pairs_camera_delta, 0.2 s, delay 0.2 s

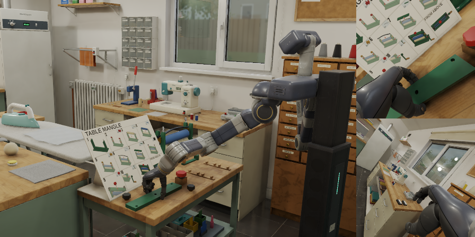R 604 -113 2213, -22 66 72, -26 -75 61, 56, tips 15 11 125, 23 82 126, 7 82 125, -10 40 66, -22 39 60. L -93 310 1466, -3 98 22, 78 16 -60, 56, tips 15 -12 125, 24 -82 126, 7 -82 126, -10 -40 66, -21 -40 59. Base. Camera 644, 3 -97 -22

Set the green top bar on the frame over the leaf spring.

R: position x=+0 y=+0 z=+0 thumb thumb_x=+0 thumb_y=+0 thumb_z=+0 index index_x=+0 index_y=+0 index_z=+0 ring ring_x=+0 ring_y=+0 ring_z=+0 little little_x=+1 little_y=+0 little_z=+0 | L: position x=+1 y=-1 z=+0 rotation rx=+0.0 ry=+0.0 rz=-0.1 grip=-19 thumb thumb_x=+2 thumb_y=-26 thumb_z=-5 index index_x=-1 index_y=+12 index_z=-2 middle middle_x=-1 middle_y=+14 middle_z=-3 ring ring_x=+0 ring_y=+0 ring_z=-5 little little_x=+0 little_y=+0 little_z=-3 | base forward=+0 left=+0 turn_left=+0.0
